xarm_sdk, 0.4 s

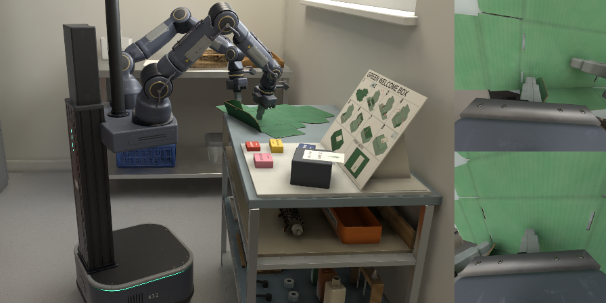R 504 -240 16, 0 34 -94, 1 -94 -34, 0. L 469 -124 39, -1 -18 -98, -5 -98 18, 0. Base. Camera -595 -1858 554, 48 81 -34, 87 -50 2
right.set_servo_cartesian([503.9, -240.1, 16.1, -160.3, -0.1, 0.4])
right.set_gripper_position(0)
left.set_servo_cartesian([468.8, -124.4, 38.5, 169.4, 0.1, -2.9])
left.set_gripper_position(0)
base.move(0.0, 0.0, 0.0)

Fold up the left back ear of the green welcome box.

right.set_servo_cartesian([522.8, -246.7, 26.0, -160.2, 0.2, -1.1])
right.set_gripper_position(9)
left.set_servo_cartesian([494.5, -64.4, 42.1, 176.2, -0.1, -2.9])
